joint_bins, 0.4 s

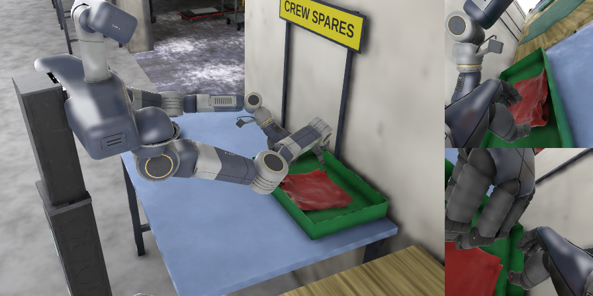R joints 15 72 -67 34 87 -44 -63, 749 -100 897, 36 -6 -93, 46 88 12, 46, tips 15 16 125, 21 78 125, 4 78 126, -13 78 121, -28 81 110. L joints 10 67 -67 46 101 -57 -63, 616 -52 897, 7 -23 -97, -16 96 -24, 46, tips 15 -16 124, 21 -77 125, 4 -78 125, -13 -78 122, -28 -80 109. Torso joints 570. Base. Camera -226 -1043 1724, 44 74 -51, 85 -53 -2

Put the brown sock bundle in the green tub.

144 125 120 156 116 126 157 255 128 108 127 128 148 127 128 148 128 128 147 128 128 145 122 167 129 108 187 92 140 202 186 128 135 128 128 121 128 128 122 128 128 122 128 128 121 127 128 128 128 128
